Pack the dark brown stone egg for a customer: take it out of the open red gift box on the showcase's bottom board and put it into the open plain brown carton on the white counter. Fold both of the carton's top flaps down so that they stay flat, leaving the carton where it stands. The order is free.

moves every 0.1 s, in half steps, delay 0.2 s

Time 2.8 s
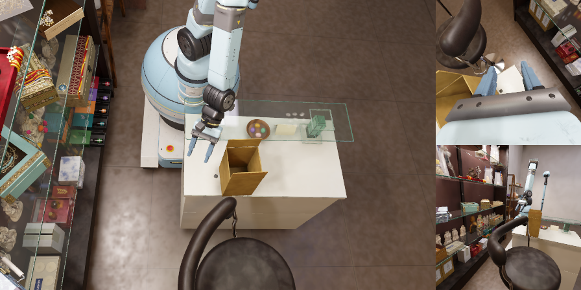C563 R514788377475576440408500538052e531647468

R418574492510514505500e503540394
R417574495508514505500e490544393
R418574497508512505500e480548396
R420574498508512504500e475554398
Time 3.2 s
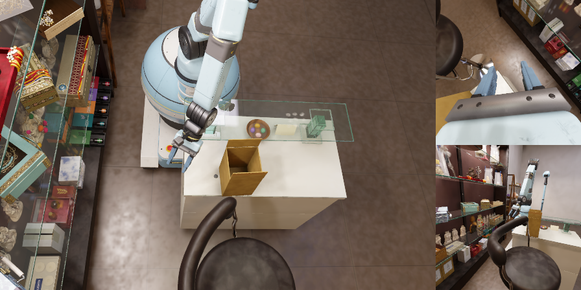C563 R496805375466579449412493548052e532656445

R421576500508512504500e457556403
R420576502508510505500e440558407
R420576502508510505500e427560414
R423578505508510505500e436566420
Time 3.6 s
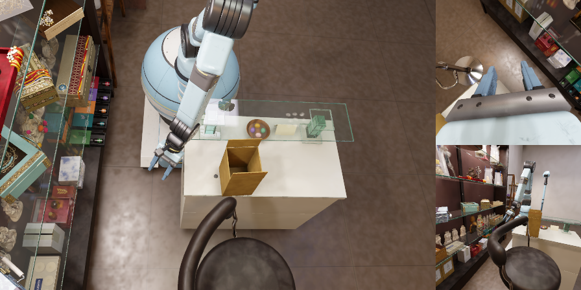C563 R478822375460581457417487554052e523668424

R424578507507510506500e447572422
R426578508507508506500
R424578509507508506500
R425578511505506509500e429580441
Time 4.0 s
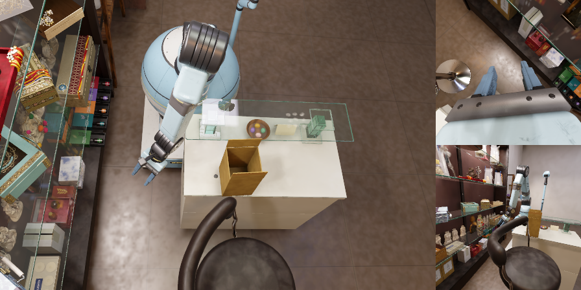C563 R462840376453581465422481559052e510683407

R428580514505506509500e425584447
R428580514503506507500e437588451
R430580513501504508500
R429580516501504508500
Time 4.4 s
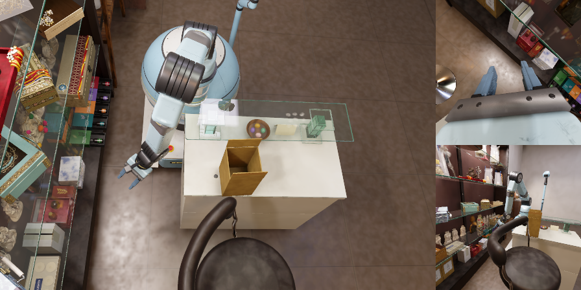C563 R446858378447580470426474562052e496701395

R432580517502504510500
R432580517498502511500
R432582517496502512500
R430582518495502510500e453610477
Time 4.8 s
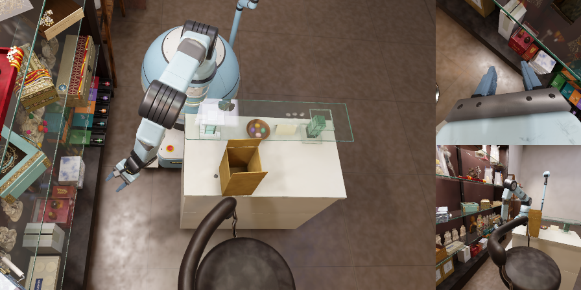C563 R430876382441575472430468563052e484723387

R434580516493500511500
R432580519490498514500
R434580518489498515500
R434578518487496516500
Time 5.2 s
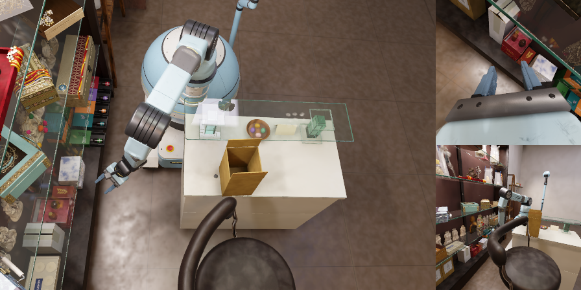C563 R415894385434568469433465565052e474747383

R434578516485496518500e475630503
R431578515484494519500e482638509
R433578515480492520500
R435570514478492521500
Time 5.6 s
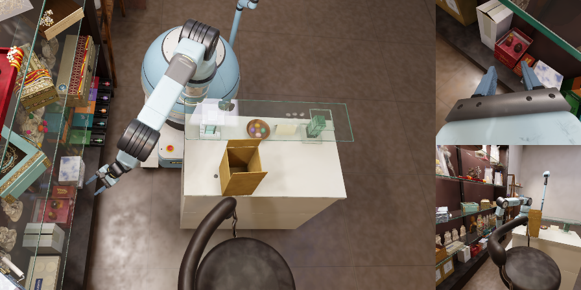C563 R401912388427556460435464567052e467774384

R442564511477492519500
R452550509482492515500
R468534506487494511500
R482516503492496507500
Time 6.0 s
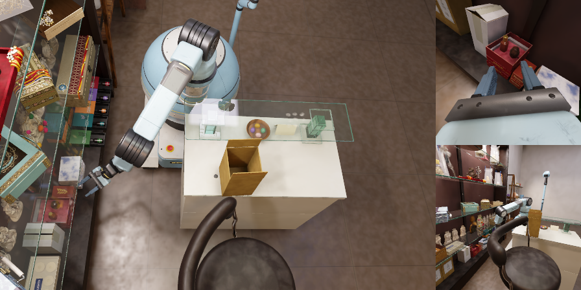C563 R388927391424539449436465569052e461800392

R492504501
R498498501499500503500
R500496500
hold
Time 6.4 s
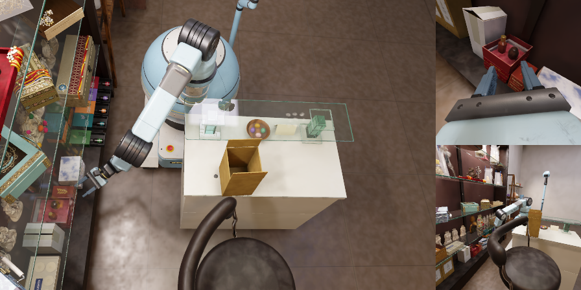C563 R386929391423534446436465569052e460806394

R491500499
R478504498498502501500
R460508491496502500500
R444512482496504500500
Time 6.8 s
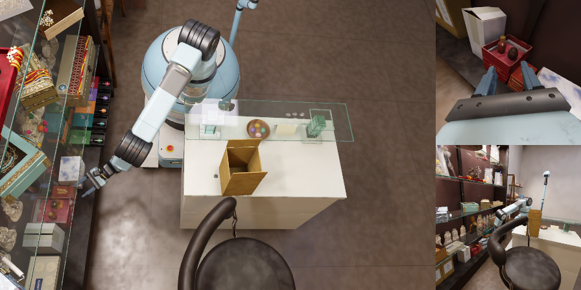C563 R383930391422533446437465570052e459807395

R436512473e469518525
R438510466e471514524
R442508464501502497500
R447510462502502495500
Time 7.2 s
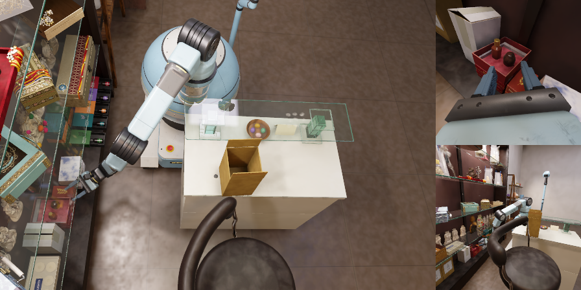C563 R370933385421532447438467571052e453810400

R456510469504502494500
R468512478506504493500
R475512484506504493500
R479514489507504491500
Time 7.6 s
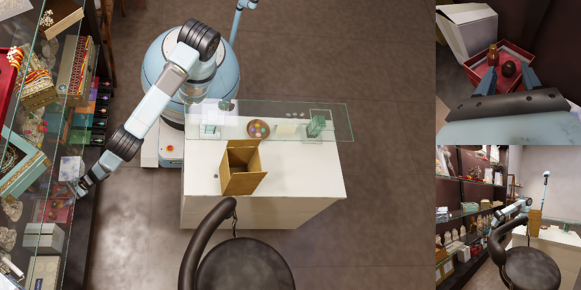C563 R361936379422537450439467572052e450812403

R481516494507504491500
R483516496507504491500
R485516495507504491500
R487514494506504493500
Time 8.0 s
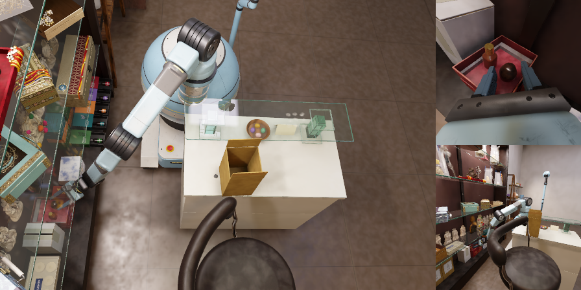C563 R356940377423544454439467572052e448813405

R490510497504502494500
hold
hold
hold
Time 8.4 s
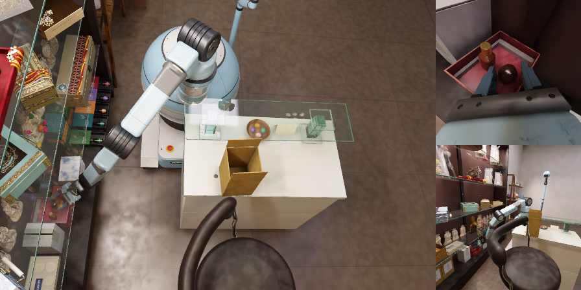C563 R354942376424549457438468572052e446813406

R501500502501500502460
R501500502501500502460
R501500502501500502460
R501498502499500503460
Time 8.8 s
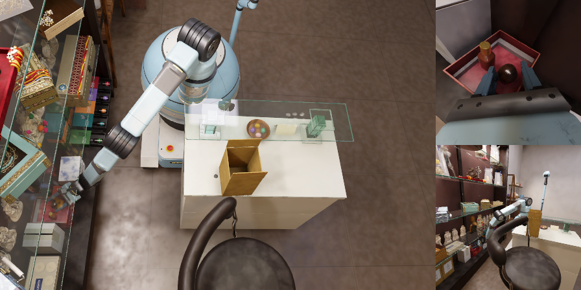C563 R354943376424550457438467572045e447813406

R500498500500500500490
R500498500500500500490
R500498500500500500490
hold
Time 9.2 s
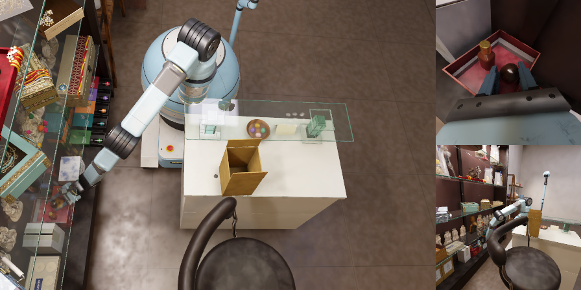C563 R354943376424549457439467572042e447813406

hold
hold
R504488500495498504500
R509476501493496509500
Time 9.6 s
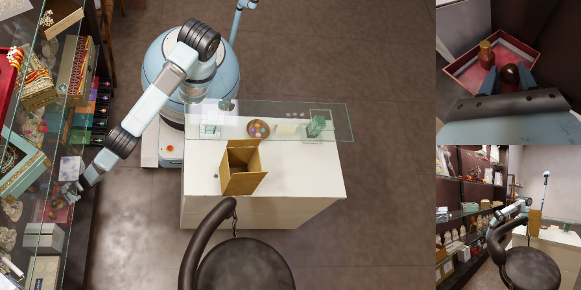C563 R354943376424549457439467572042e447813406

R513462501490494512500
R520456503489494515500
R533456507489494515500e513484484
R549462511490494512500
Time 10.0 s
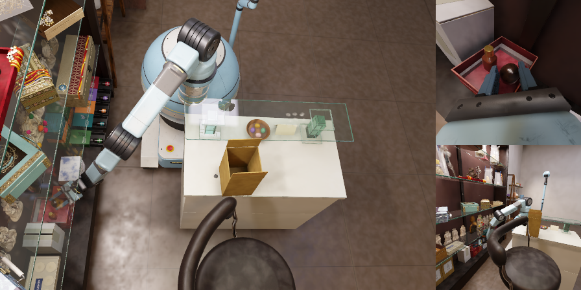C563 R358936377422540451438467572042e449812403

R571474525492496507500
R590488535
R598492538e539488473
R600490537502502499500e539482473
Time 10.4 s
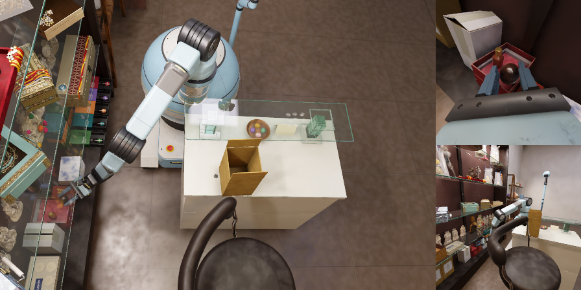C563 R372931382422533447438467572042e455808398

R599480529505504492500e538458464
R596466517511506483500e534428459
R588446506512512476500e527392458
R581432495513516472500e521370464
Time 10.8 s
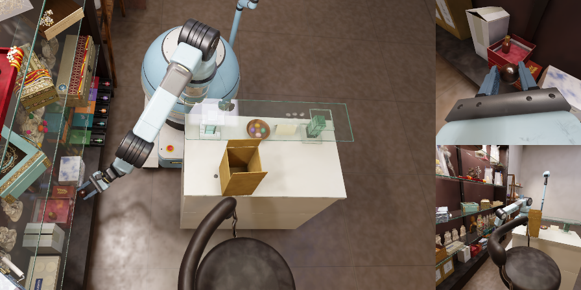C563 R394927388423540451438468572042e463799390

R577424488512516470500
R572420488510514470500
R570416488507514474500
R569414489506514476500
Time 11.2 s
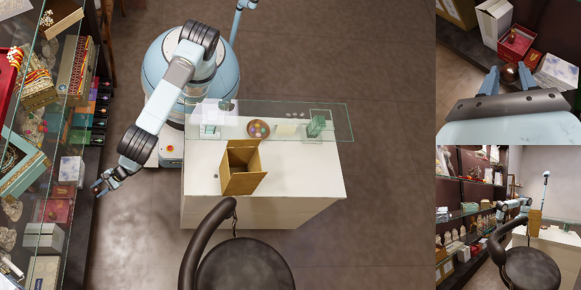C563 R411912386428559463440475576042e467770384

R566412488507512478500
R566410488505512479500
R566408488503510480500
R564408489502510482500
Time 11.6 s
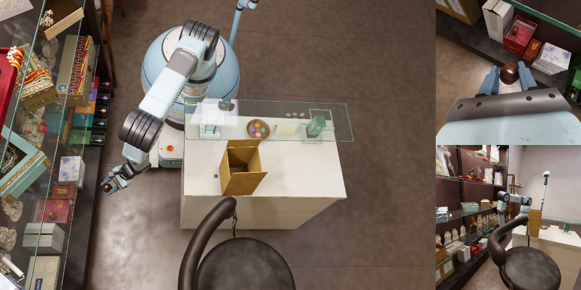C563 R426894384436571472443481580042e472743385

R562408489503508484500
R564406489501508485500
R563406491500508487500
R563406491500506489500
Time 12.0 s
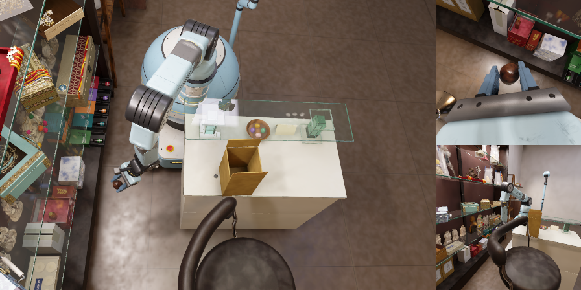C563 R440875382443579476446487583042e480718390

R563406491498506490500
R561404492498506490500
R561404492498504490500e573406552
R563404491497504493500e579412556
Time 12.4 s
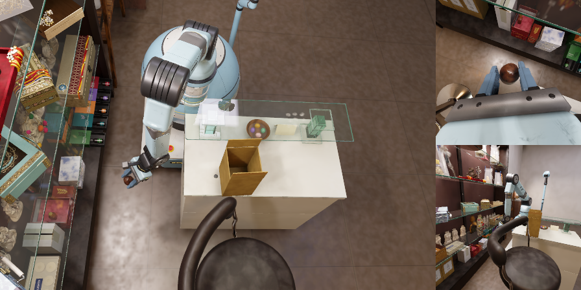C563 R453855380448583478449491586042e492696400

R564406493496504495500e578418560
R562406496496504495500
R562406496
R562406496497502497500
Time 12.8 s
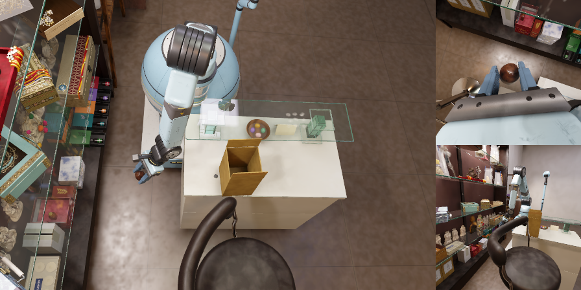C563 R467835379452585477451496587042e509677413

R565408497497502497500
R565408497497504499500
R568410498497504499500
R568410500496502500500
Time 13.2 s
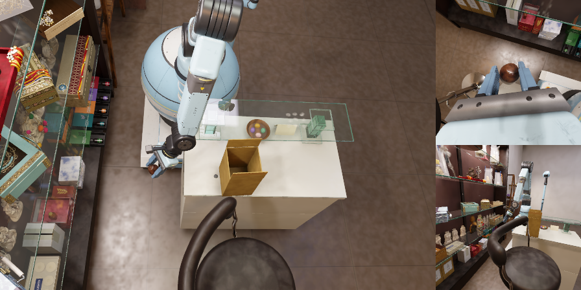C563 R481816378453585476453499588042e523663432

R569412502496502500500
R573414500497504499500
R575418500499504498500
R577420501500504500500
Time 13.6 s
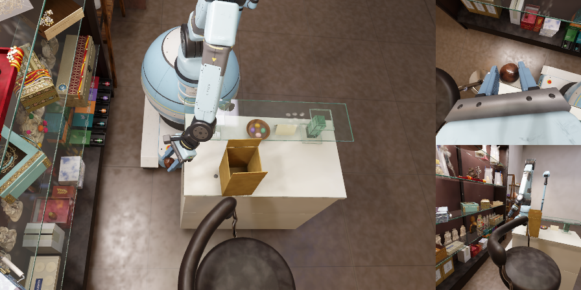C563 R496797378453585474455502589042e525653451

R582424503502506499500
R587428504501508497500
R589434503502508495500
R593440503506510493500
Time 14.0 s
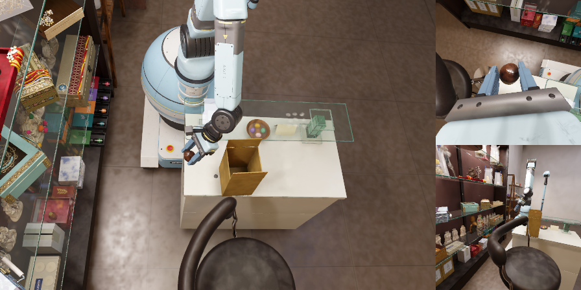C563 R514781378453585477458502591042e525648464

R599450503507512491500
R604460504510514488500
R599472503511516485500
R591482502511516485500
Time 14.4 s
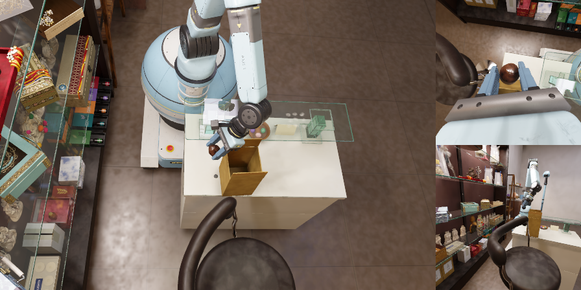C563 R535770379457589485466499594042e527647467

R569490502510512486500
R545496500507510489500
R522498500504506494500
hold
